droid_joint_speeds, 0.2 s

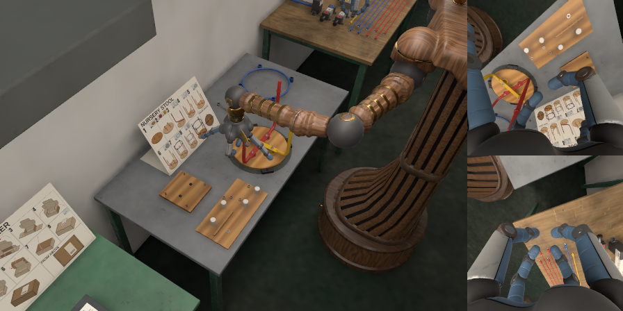R joints 83 86 -82 117 90 -98 98, 539 -485 389, 0 0 -100, 43 -90 0, 40, tips 0 -30 179, 30 0 179, 0 30 179, -29 0 178. L joints 87 97 -100 97 96 -79 -71, 557 657 318, 0 -1 -100, -17 99 -1, 22, tips 0 21 163, 146 0 157, 0 -21 163, -145 0 158. Torso joints 377. Base. Camera -42 1617 1579, 35 -55 -75, -84 -54 1

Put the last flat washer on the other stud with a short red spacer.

[0.00, -0.02, -0.03, 0.00, -0.03, 0.02, 0.00, 0.80, 0.000, 0.000, 0.000, 0.000, 0.000, 0.000, 0.000, 0.000, 0.000, 0.000, 0.000, 0.000, 0.08, -0.20, -0.17, -0.36, -0.12, 0.10, -0.03, 0.89, 0.000, 0.000, 0.000, 0.000, 0.000, 0.000, 0.000, 0.000, 0.000, 0.000, 0.000, 0.000, 0.018, 0.000, 0.000, 0.00]
